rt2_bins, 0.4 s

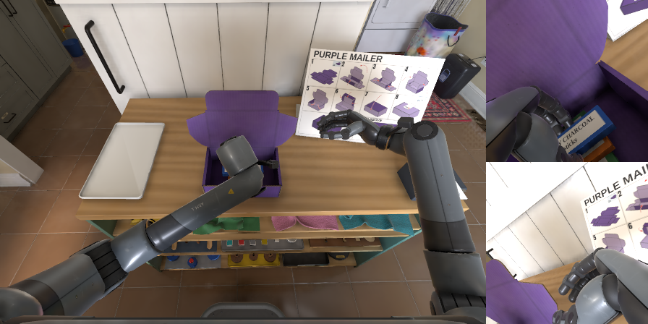R 580 -232 1019, -1 94 -35, 100 1 0, 21, tips 17 28 123, 25 66 125, 6 66 124, -14 66 121. L 536 -1 894, 0 0 -100, -100 0 0, 32, tips 17 -22 123, 26 -71 124, 6 -71 124, -15 -70 121. Base. Head 0 53. Camera 125 0 1465, 61 0 -80, 0 -100 0

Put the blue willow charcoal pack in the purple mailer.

0 128 128 128 128 128 128 199 128 128 128 128 128 128 128 128 128 128 128 128 128 128 128 128 128 128 153 129 132 128 128 124 128 128 125 128 128 125 128 128 128 128 128 128
